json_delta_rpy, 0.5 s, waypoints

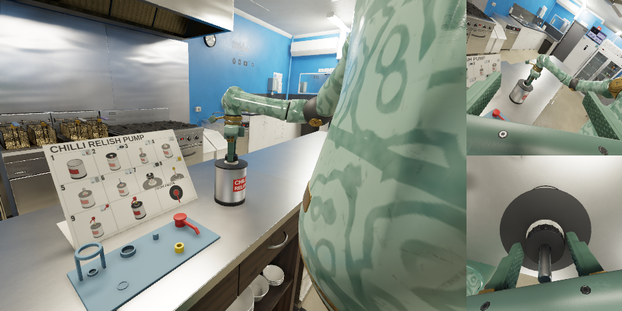R 397 -498 187, 1 0 -100, 15 -99 0, 58. L 478 140 557, -2 -100 -7, -94 -1 34, 110. Base. Camera 165 282 422, 27 -92 -28, -96 -29 3

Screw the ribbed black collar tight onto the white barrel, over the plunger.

{"right": {"position": {"x": 0.0, "y": 0.0, "z": -4.7}, "rotation": {"roll": 0.0, "pitch": 0.0, "yaw": 0.1}, "grip": 0.33}, "left": {"position": {"x": -0.1, "y": -0.2, "z": -0.1}}, "base": {"forward": 0.0, "left": 0.1, "turn_left": 0.0}}
